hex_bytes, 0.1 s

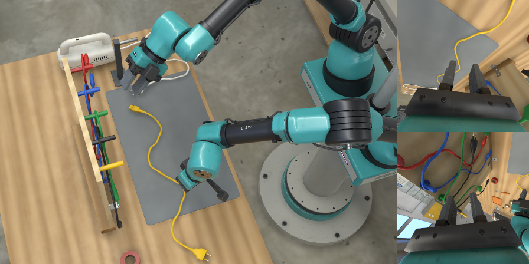R -112 1292 793, -56 66 -50, 75 66 3, 30. L 56 1531 612, -18 98 7, -76 -9 -65, 30. Camera 1676, 5 89 45, 100 -5 0

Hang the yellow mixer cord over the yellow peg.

8E489978C7CA7E5789AD77757C88E9823888725AD7
